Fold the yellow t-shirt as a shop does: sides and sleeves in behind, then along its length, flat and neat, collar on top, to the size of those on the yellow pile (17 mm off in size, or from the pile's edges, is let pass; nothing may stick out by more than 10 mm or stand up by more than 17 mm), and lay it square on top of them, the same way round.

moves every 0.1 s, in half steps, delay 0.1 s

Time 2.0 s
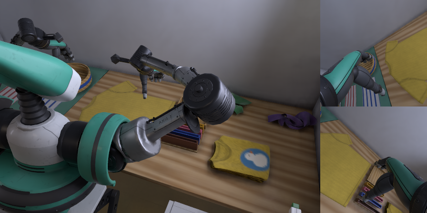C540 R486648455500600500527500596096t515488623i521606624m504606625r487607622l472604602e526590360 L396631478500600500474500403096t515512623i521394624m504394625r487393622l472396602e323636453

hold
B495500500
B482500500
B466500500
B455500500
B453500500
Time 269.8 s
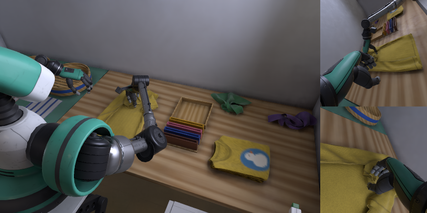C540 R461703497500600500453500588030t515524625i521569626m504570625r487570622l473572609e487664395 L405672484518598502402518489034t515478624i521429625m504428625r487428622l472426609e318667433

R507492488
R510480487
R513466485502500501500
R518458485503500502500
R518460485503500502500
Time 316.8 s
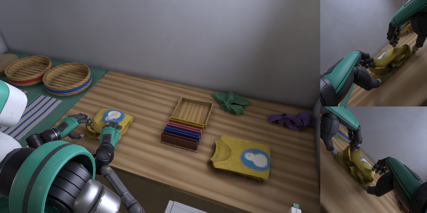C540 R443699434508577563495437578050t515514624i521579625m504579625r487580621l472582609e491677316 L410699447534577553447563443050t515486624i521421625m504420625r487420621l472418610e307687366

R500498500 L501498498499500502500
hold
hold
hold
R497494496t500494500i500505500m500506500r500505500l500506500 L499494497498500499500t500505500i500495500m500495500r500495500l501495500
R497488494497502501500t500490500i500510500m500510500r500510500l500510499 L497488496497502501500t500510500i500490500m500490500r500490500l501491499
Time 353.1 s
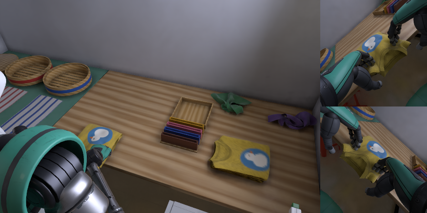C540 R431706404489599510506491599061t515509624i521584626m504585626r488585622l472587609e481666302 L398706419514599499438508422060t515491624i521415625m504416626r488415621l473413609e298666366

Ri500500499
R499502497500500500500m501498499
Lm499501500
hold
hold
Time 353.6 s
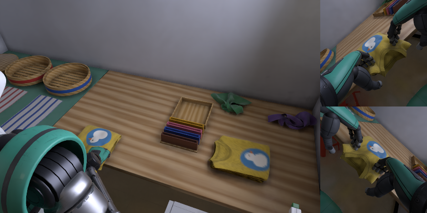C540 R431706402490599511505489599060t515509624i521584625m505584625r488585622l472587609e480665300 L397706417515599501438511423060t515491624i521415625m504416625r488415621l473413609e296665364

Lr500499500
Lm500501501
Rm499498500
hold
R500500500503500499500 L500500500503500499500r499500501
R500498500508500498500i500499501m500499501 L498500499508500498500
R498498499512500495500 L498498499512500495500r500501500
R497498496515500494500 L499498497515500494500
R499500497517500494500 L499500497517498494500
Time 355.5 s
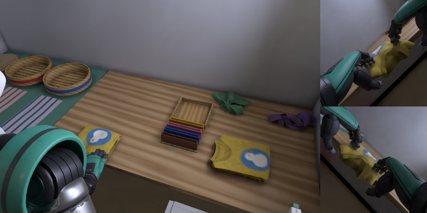C540 R431708403506583555499445583060t515509624i521585626m504584626r488585622l472587609e465663282 L398709418532583545444555438060t515491624i521415625m504416626r487415622l473413609e303662331

R500508500519500490500 L499508502520500493500
R500506500518500492500 L499506502517500494500
R499506502515500494500 L501504503516500495500
R501502503512500495500 L501504503512500495500
R501500503 L499502502
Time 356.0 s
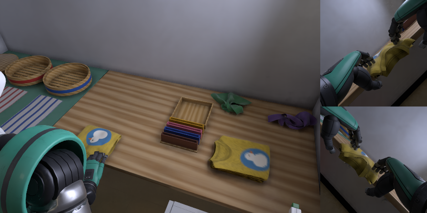C540 R431710404512572568495432573060t515509624i521585626m504584626r488585622l472587609e461664280 L398710418537572558447568449060t515491624i521415625m504416626r487415622l473413609e325660314

hold
hold
hold
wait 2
L502498501
hold
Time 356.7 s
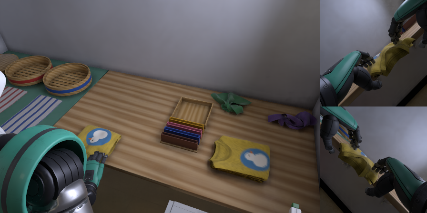C540 R431710404513570570494430571060t515509624i521585626m504584626r488585622l472587609e462664281 L398710419538570560448570451060t515491624i521415625m504416626r487415622l473413609e328660313

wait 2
R501502503t500495500i500505500m500505500r500505500l500505500 L503498502502500501500t500505500i500495500m500495500r500495500l500496499
R500502504502500501500t500493500i500507500m500507500r500507500l500506499 L507496504503500499500t500507500i500493500m500493500r500493500l500494499
R500502509503500499500 L510496506504500497500e507506504
R500502509503500499500 L509496508e503506506
R500502509503500499500l500501500 L508498507503500499500e503506506
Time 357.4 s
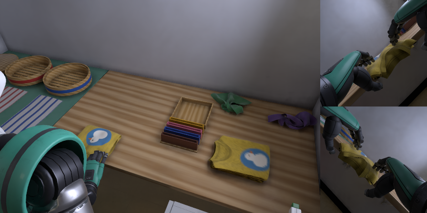C540 R431710405513569571494429570072t515503624i521591626m504590626r488591622l472592608e462665282 L399710419538569561449571452072t515497624i521409625m504410626r487409622l472407608e329660313

R501502510503500499500 L506498506505500498500e504504505
R501502510504500497500 L504500505505500498500e504506505
R501500510 L505498507505498498500e504506505
R500500509504500497500 L505500507e506506506
R500500509505500498500 L505498507504500497500e506506506
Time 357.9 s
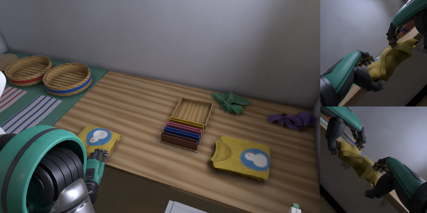C540 R431711408514567573493427569074t515502624i521591626m504591626r488592622l472593608e462666285 L401709421539566564450574455074t515498624i521409625m504409626r487408622l473407608e330662315

R500500509 L506498506504500497500e503506506
R501498510504500500500 L506500506504500497500
R501498510505500498500 L506500506503500499500
R501500507504500497500 L505500507503500499500e500506509
R500500509504500497500 L506498506503500499500e495506509
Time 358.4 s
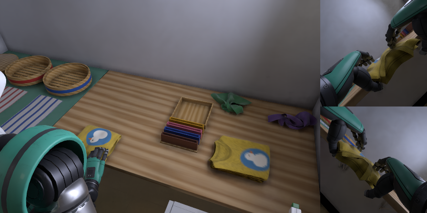C540 R432711410514564576492425565074t515502624i521591626m504591626r488592622l472593608e463668288 L403709423540563566451576457074t515498624i521409625m504409626r487408622l473407608e332663316

R500500509 L504498505503500499500e498504508
R501500507503500499500 L504498505503500499500e499504506
R501498507503500499500 Le497504505
L502500501t500499500
hold
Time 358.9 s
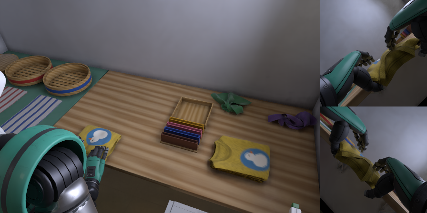C540 R432711412515562577491423563074t515502624i521591626m504591626r488592622l472593608e464669290 L404709424540562568451577459075t515499624i521409625m504409626r487408622l473407608e331665318

hold
Lt500498500
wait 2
R499496497 L501496498t500497500
R499492497 L499492497e488498500
R499488497 L498490495e486498501
R497488496 L498492495t500498501e488496500
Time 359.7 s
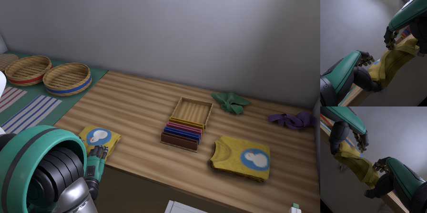C540 R431710412515561577491423563074t515502624i521591626m504591626r488592622l472593608e464668289 L404708424540562568452577459074t515498624i521409625m504409626r487408622l473407608e330664318

R498490495 L497492496
R499488497 L499490497t500501500
R499488497 L499492497
R499488497 L499490497
R499488497 L498490499497500501500e485500503
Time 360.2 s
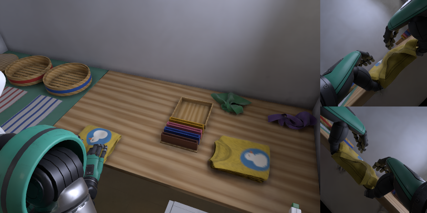C540 R431707411515561577491423563074t515502624i521591626m504591626r488592622l472593608e463667288 L404706423540562568451577459073t515497624i521409625m504409626r487408622l473407608e328663317

R499488497 L500490500e481500505
R498490499497500501500 L500488500e487500502
R500488500 L500488500e494498499
R500488500 L500490500499500502500e496500500
R500486500499500502500 L502490501497500501500e495500502
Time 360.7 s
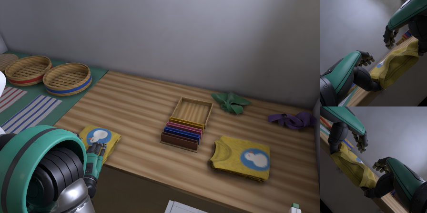C540 R431704411515562577492424564074t515502624i521591626m504591626r488592622l472593608e462667286 L403703423540563567451576458074t515498624i521409625m504409626r487408622l473407608e324663318

R500488500 L502490501e495500502
R500488500498500499500 L502488501e495500502
R501488503497500501500 L502490501497500501500e494500503
R501488503e483498490 L503490504e495500504
R501488503497500501500e482498492 L504490505497500501500e496502507
